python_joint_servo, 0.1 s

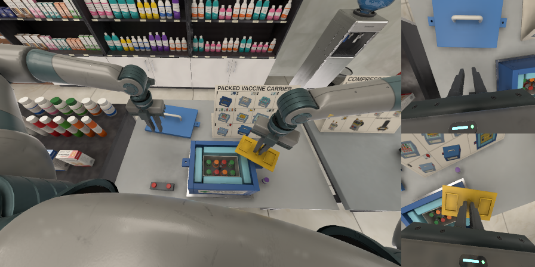R joints 99 42 -111 141 -98 76 -59, 396 -181 190, 1 -1 -100, -38 -92 1, 9. L joints 98 58 -112 135 82 -76 -94, 433 276 178, 0 0 -100, 15 -99 0, 23. Torso joints 764. Base. Camera 123 12 695, 52 9 -85, 18 -98 0
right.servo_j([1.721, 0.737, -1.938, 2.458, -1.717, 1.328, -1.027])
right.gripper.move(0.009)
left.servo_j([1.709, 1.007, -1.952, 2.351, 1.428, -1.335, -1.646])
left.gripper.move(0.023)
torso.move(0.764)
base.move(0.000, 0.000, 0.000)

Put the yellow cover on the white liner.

right.servo_j([1.702, 0.479, -1.897, 2.483, -1.716, 1.318, -1.075])
right.gripper.move(0.000)
left.servo_j([1.712, 1.009, -1.951, 2.353, 1.431, -1.336, -1.647])
torso.move(0.762)
